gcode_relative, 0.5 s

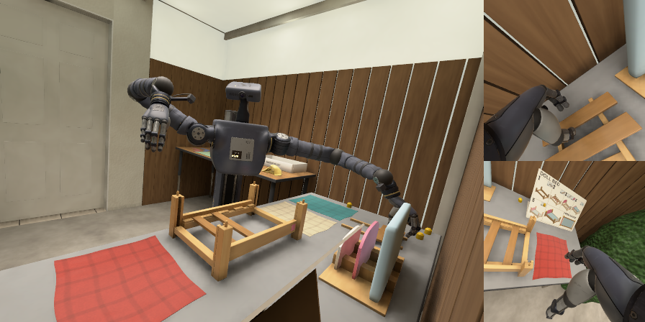R 443 -360 293, 0 0 -100, 100 0 0, 96, tips 15 -12 123, 21 106 124, 4 106 125, -13 107 122, -28 104 102. L 554 591 52, -1 0 -100, -85 -53 0, 41, tips 15 -18 125, 24 -74 126, 6 -75 125, -10 -40 66, -21 -39 59. Base. Camera 1195 -282 390, -95 26 -16, 24 96 13

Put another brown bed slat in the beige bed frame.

T2 G91 G1 X-0.1 Y0.4 Z-6.4 A0.0 B0.0 C0.0 S41.5
